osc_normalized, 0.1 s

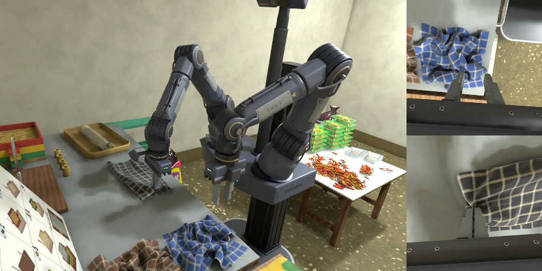R 487 -22 815, 0 -8 -100, 1 -100 8, 2. L 429 261 913, 0 0 -100, -100 0 0, 34. Base. Camera 904 759 1390, -57 -72 -39, -80 59 7

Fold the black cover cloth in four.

[-0.009, -0.007, -0.022, 0.000, 0.000, 0.000, 0.99, 0.000, 0.000, 0.000, 0.000, 0.000, 0.000, 0.39, 0.000, 0.000, 0.000]
